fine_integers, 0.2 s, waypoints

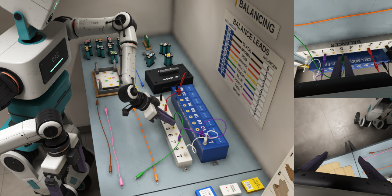R 380 -400 193, 9 0 -100, 0 100 0, 128. L 598 79 80, 63 33 -70, -47 88 -1, 11. Base. Camera 730 -879 982, -19 75 -63, 97 25 0
37953,-40018,19295,52,30506,-30,12800,59778,7933,7964,-5811,22918,2238,1050,0,0,0

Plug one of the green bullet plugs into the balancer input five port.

37974,-39988,19281,51,30505,-30,12800,59821,7759,6969,-5809,22919,2240,0,-65,-5,4
